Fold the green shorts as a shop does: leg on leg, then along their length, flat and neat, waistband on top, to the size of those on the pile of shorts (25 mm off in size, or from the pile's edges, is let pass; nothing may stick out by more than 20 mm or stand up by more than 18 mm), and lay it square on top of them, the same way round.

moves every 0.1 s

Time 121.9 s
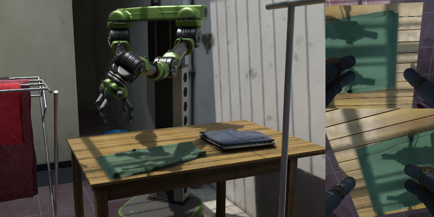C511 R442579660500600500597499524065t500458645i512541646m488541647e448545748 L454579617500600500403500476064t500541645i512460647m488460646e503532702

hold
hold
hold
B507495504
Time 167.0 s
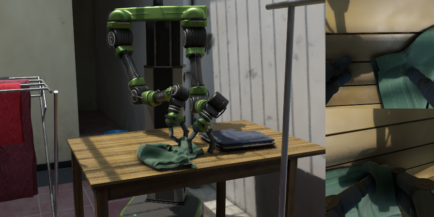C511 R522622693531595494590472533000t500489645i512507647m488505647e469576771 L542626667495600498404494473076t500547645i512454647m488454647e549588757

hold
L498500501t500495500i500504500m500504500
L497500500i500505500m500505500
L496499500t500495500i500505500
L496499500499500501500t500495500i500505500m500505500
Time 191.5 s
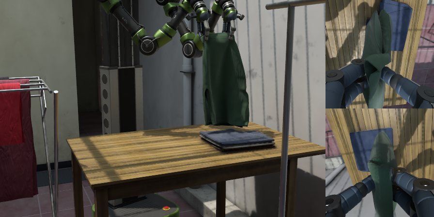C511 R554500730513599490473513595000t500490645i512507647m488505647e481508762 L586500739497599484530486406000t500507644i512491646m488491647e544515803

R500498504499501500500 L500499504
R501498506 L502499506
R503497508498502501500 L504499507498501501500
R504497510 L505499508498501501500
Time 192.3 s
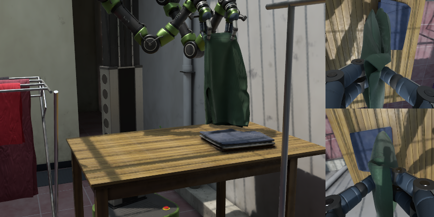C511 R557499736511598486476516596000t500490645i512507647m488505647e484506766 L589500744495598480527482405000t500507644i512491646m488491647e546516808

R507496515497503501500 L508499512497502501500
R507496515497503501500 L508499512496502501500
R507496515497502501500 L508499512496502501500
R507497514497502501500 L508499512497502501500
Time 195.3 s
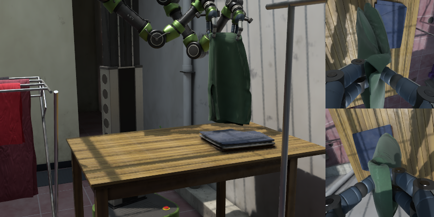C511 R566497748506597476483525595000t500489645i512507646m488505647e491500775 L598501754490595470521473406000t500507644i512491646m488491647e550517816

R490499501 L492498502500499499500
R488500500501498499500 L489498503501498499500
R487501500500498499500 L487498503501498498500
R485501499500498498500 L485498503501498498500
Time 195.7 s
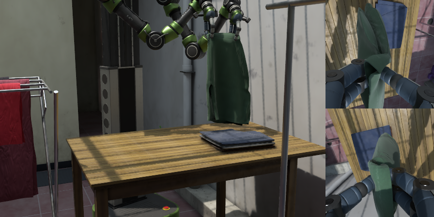C511 R563497748507597477481524595000t500489645i512507646m488505647e488502775 L595501755492595471523473406000t500507644i512491646m488491647e548518816

R484502499500498498500 L484499502501498498500
R483503499501497498500 L483500502501497498500
R482504498501497498500 L483500502501497498500
R482506498501497498500 L483502501501497498500
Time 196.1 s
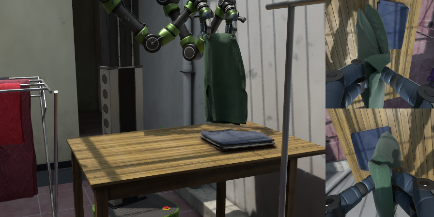C511 R558498748510597478479523595000t500489645i512507646m488505647e484506775 L590501756495596471525473407000t500507644i512491646m488491647e544520817

R482507497501497498500 L482503501501497498500
R484508497501497498500 L483504500501497498500
R485508496500498498500 L484505500501497498500
R487510495500498498500 L487506498501498498500
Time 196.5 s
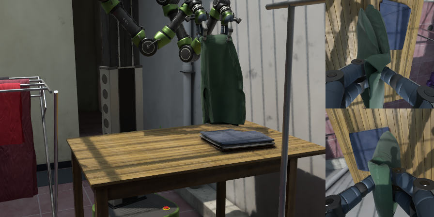C511 R553501747513597480477523594000t500489645i512507646m488505647e479511774 L585502756498596472527474407000t500507644i512491646m488491647e539522818

R488512494501498498500 L488509496502498499500
R490515490501498499500 L491512492502498499500
R492517486501498499500 L492514488502498499500
R496517482501498499500 L496515484
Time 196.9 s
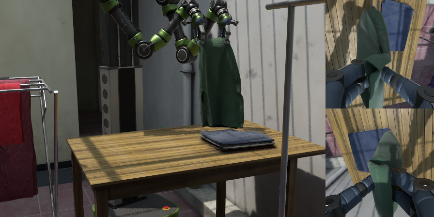C511 R550506744515597481475523594000t500489645i512507646m488505647e473514772 L582506753500597475529476407000t500507644i512491646m488491647e535524818

R499515481 L499514482501499499500
R502513479502499500500 L502512480501499500500
R503511478 L504510478
R505509475 L505508475501500500500
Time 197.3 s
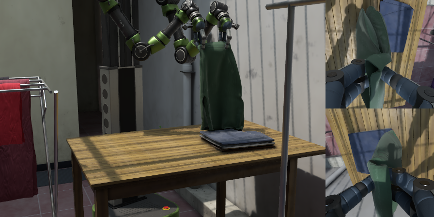C511 R551511737516597483473521594000t500489645i512507646m488505647e471516768 L583511747500597476530477407000t500507644i512491646m488491647e533524817

R506508473501500500500 L506507473501500500500
R507507471501500500500 L507506472501500500500
R507506470 L507505471501500500500
R507506470501500500500 L508505471501500500500
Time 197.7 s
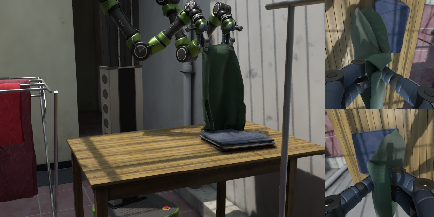C511 R554514728515598484473519594000t500489645i512507646m488505647e472515764 L585514737500597478530479407000t500507644i512491646m488491647e535521812

R507506470 L507506471
R507506471501500500500 L507506473501500500500
R507506473 L507506474
R506507475 L507506475
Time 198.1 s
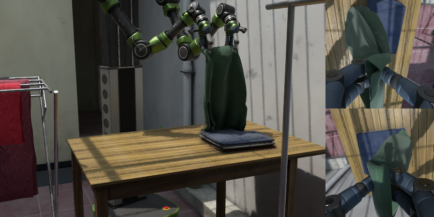C511 R557517718515598486473518595000t500489645i512507646m488505647e474513759 L588517727499598479530481407000t500507644i512491646m488491647e538519806

R505507476500500500500 L507506476500500500500
R505506477 L506506477
R505506477500500500500 L505505478500500500500
R505505478 L505505479
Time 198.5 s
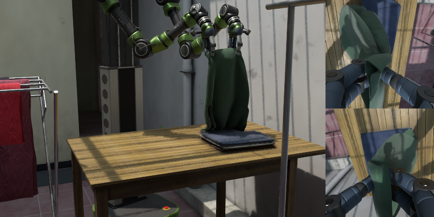C511 R559519710515598486473517595000t500489645i512507646m488505647e475512756 L591519719499598480530481406000t500507644i512491646m488491647e540516802

R504505480501500500500 L505505480500500500500
R504505482 L504505482
R503504483 L504504484
R503503485 L503503486
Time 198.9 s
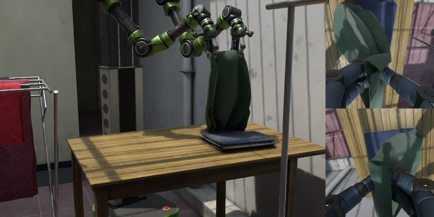C511 R561521704514598487473516595000t500489645i512507646m488505647e476510753 L593521713498598480530482406000t500507644i512491646m488491647e541513799

R502503487 L503502488
R502503490 L502502490
R501502491 L502501492500500500500
R500501494 L501501494
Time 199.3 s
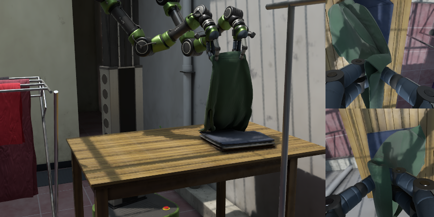C511 R562523699514598487473516595000t500489645i512507646m488505647e477509751 L594523708498598480530482406000t500507644i512491646m488491647e542512796

R499499496
L499499499
hold
hold
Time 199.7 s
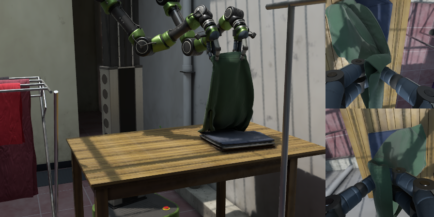C511 R562523698514598487473516595000t500489645i512507646m488505647e477509750 L594523707498598480530482406000t500507644i512491646m488491647e543511796

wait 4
L499499501
hold
R499499500 L499499501
R500499499499499500500 L500500500
R501499497 L501500498
R501499494 L501499494
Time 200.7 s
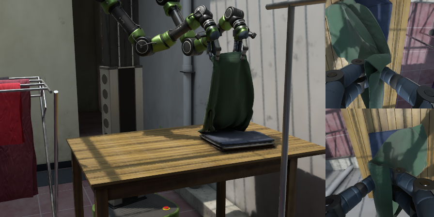C511 R563523697514598487473517595000t500489645i512507646m488505647e477509750 L595523707498598480530482406000t500507644i512491646m488491647e543511795

R502499491499500500500 L502498491
R502499488 L502498488499500499500
R503499486499500499500 L503499486
R503499484498500499500 L503499485
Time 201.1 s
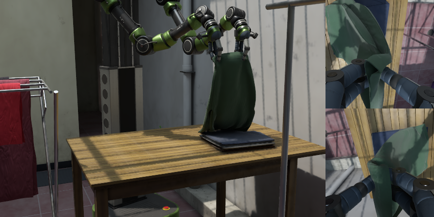C511 R564523693514598486472517595000t500489645i512507646m488505647e478507748 L596523703499598480530481406000t500507644i512491646m488491647e544509793

R503498483 L504498484499499499500
R503498483498500499500 L504498483498499499500
R504498483 L504498483
R504499483499500499500 L504498483498500499500
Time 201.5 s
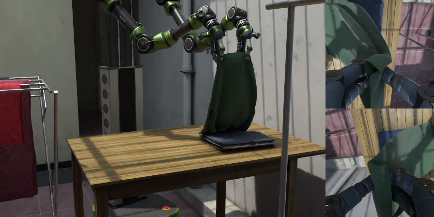C511 R566523688515598484473519594000t500489645i512507646m488505647e479505746 L598524697500598479530480407000t500507644i512491646m488491647e545506790

R504499483498500499500 L504498483
R503499484 L504499485498500499500
R502499486 L503498486
R502498488 L502499489
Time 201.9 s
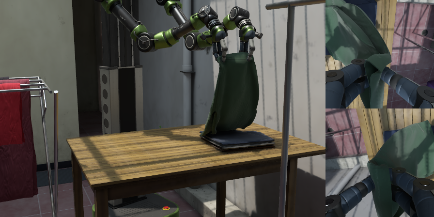C511 R568523682516597483473521594000t500489645i512507646m488505647e481503743 L600524691500597477530478407000t500507644i512491646m488491647e546503787

R501498491499500499500 L501498491
R500499494 L501498494
R499499497 L500498496
hold
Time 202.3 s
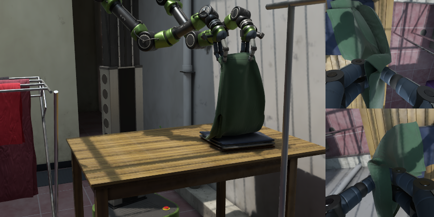C511 R569523679516597482473522594000t500489645i512507646m488505647e481502742 L600523688500597477530478407000t500507644i512491646m488491647e547501785

hold
L499498501499500500500
hold
hold
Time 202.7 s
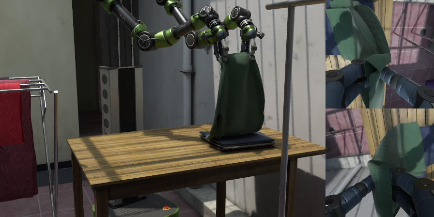C511 R569523679516597482473522594000t500489645i512507646m488505647e481502742 L600523688500597476530477407000t500507644i512491646m488491647e547501785

hold
R498499500
hold
hold
